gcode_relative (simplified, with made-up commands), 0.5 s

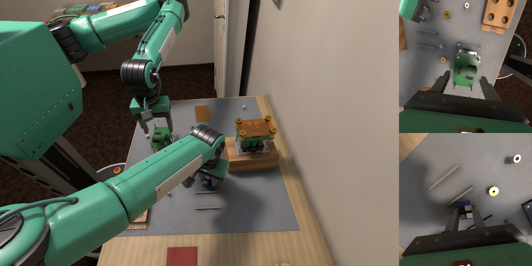R 629 -2 15, 0 0 -100, -98 18 0, 30. L 436 94 127, 1 -1 -100, -97 -26 0, 74. Base. Camera 707 -286 592, -21 63 -75, 97 24 -7

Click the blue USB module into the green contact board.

T1 G91 G1 X37.3 Y-8.3 Z18.7 A0.0 B0.0 C0.0 S0.0
T2 G91 G1 X-0.3 Y0.0 Z0.3
